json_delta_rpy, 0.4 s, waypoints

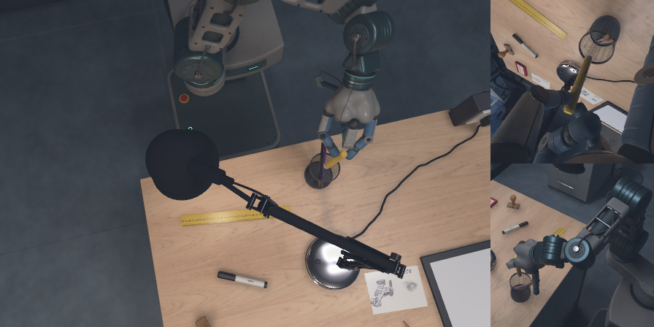R 511 219 241, 60 -17 -78, 32 95 4, 11, tips 0 -14 157, 128 0 134, 0 16 161, 23 0 98. Camera 694 -45 1011, -26 5 -97, 23 97 -1

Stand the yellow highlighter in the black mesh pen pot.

{"arm": {"position": {"x": -3.4, "y": 13.2, "z": -3.4}, "rotation": {"roll": -2.4, "pitch": 0.6, "yaw": 3.3}, "grip": 0.00, "thumb": {"thumb_x": 0.0, "thumb_y": 7.0, "thumb_z": -3.3}, "index": {"index_x": 0.5, "index_y": 0.0, "index_z": 0.6}, "middle": {"middle_x": 0.0, "middle_y": -14.7, "middle_z": -7.1}, "ring": {"ring_x": 0.0, "ring_y": 0.0, "ring_z": -0.2}}}
